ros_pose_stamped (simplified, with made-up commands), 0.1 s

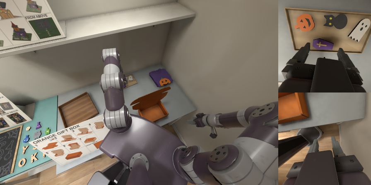R 345 -222 161, 12 28 -95, 81 -58 -6, 45. L 417 479 60, 7 9 -99, 76 -65 0, 94. Base. Camera 1 34 857, 44 25 -86, 49 -87 0
right_pose: {position: {x: 0.3446, y: -0.2216, z: 0.1611}, orientation: {x: -0.881, y: -0.447, z: -0.120, w: 0.097}}
right_gripper: {position: 0.0448}
left_pose: {position: {x: 0.4171, y: 0.4790, z: 0.0601}, orientation: {x: -0.906, y: -0.419, z: -0.050, w: 0.024}}
left_gripper: {position: 0.0940}
base: {forward: 0.0000, left: 0.0000, turn_left: 0.000}

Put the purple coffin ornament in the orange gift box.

right_pose: {position: {x: 0.3444, y: -0.2215, z: 0.1613}, orientation: {x: -0.881, y: -0.447, z: -0.120, w: 0.098}}
left_pose: {position: {x: 0.4151, y: 0.4802, z: 0.0500}, orientation: {x: -0.906, y: -0.419, z: -0.051, w: 0.024}}
base: {forward: 0.0001, left: 0.0001, turn_left: 0.000}
